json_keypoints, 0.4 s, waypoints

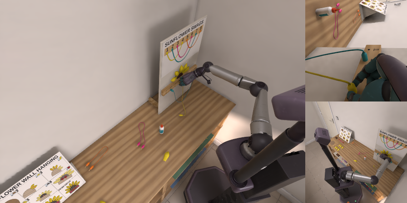R 686 221 1076, 53 38 -76, -58 81 0, 2, tips 16 35 123, 15 60 125, 6 44 64, -10 42 57, -22 42 52. Base. Camera -227 632 2096, 60 -12 -79, -20 -98 -1
{"arm": {"points": [622.2, 175.1, 1166.9, 692.5, 212.0, 1076.3, 679.9, 229.7, 1076.3], "thumb": [16.0, 35.3, 123.4], "index": [15.4, 59.7, 124.8], "middle": [6.1, 44.3, 63.8], "ring": [-9.9, 42.4, 57.2], "little": [-21.7, 41.5, 52.0]}, "base": [0.0, 0.0, 0.000]}

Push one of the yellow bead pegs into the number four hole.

{"arm": {"points": [629.1, 179.1, 1165.9, 699.4, 216.5, 1075.6, 687.8, 232.8, 1075.5], "thumb": [18.0, 63.6, 110.3], "index": [21.5, 30.8, 110.9], "middle": [6.0, 45.0, 63.3], "ring": [-10.7, 43.1, 56.4], "little": [-21.4, 41.4, 51.9]}, "base": [0.1, 0.0, 0.000]}
